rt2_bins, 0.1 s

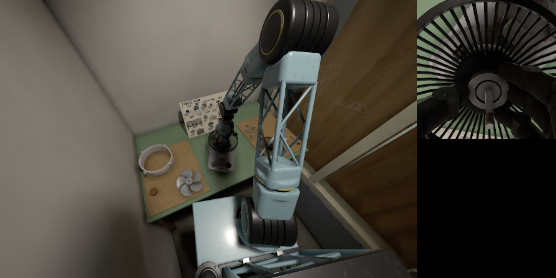R 597 -11 934, 0 1 -100, -40 92 1, 45, tips 0 -33 175, 30 22 176, 0 35 178, -30 22 175. Base. Camera 15 191 1700, 61 -10 -78, -16 -99 0

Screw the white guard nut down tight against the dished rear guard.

0 128 128 128 128 128 90 205 128 128 128 128 128 128 128 128 128 128 128 128 128 128 128
